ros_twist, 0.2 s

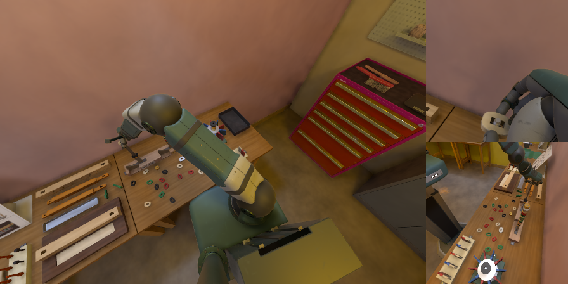R 576 474 289, -7 43 -90, 99 17 0, 13, tips 17 26 107, 17 65 108, 6 43 68. Base. Camera 6 150 978, 50 -18 -84, -33 -94 0

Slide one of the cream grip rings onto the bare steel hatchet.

twist: {linear: {x: -0.001, y: 0.001, z: -0.055}, angular: {x: -0.08, y: 0.00, z: 0.07}}
gripper: {position: 0.011}
thumb: {thumb_x: 0.000, thumb_y: 0.000, thumb_z: 0.000}
index: {index_x: 0.000, index_y: 0.000, index_z: 0.000}
middle: {middle_x: 0.000, middle_y: 0.000, middle_z: 0.000}
cmd_vel: {linear: {x: 0.000, y: 0.000}, angular: {z: 0.00}}
